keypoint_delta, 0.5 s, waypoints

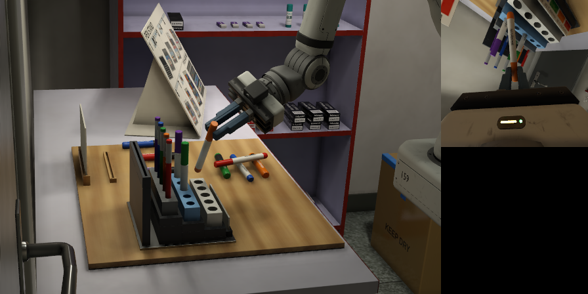R 10 440 1244, -77 43 -47, 64 47 -61, 13. Base. Camera 630, 2 36 93, 100 -4 0

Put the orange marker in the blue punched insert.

R499495440488494530463471535 B500500500
